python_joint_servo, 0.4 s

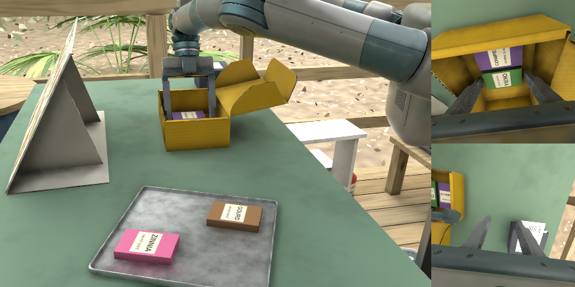R joints 103 29 -84 76 98 -105 30, 695 -205 141, 0 0 -100, 31 -95 0, 60. L joints 108 1 -115 70 112 -99 -10, 636 48 23, -13 41 -90, -95 -31 0, 100. Torso joints 504. Base. Camera 440 1044 434, 12 -90 -42, -99 -14 1
right.servo_j([1.805, 0.515, -1.469, 1.318, 1.713, -1.829, 0.522])
right.gripper.move(0.060)
left.servo_j([1.884, 0.019, -2.012, 1.224, 1.946, -1.727, -0.178])
left.gripper.move(0.100)
torso.move(0.504)
base.move(0.000, 0.000, 0.000)

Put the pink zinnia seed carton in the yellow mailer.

left.servo_j([1.972, 0.023, -1.981, 1.192, 2.000, -1.809, -0.222])
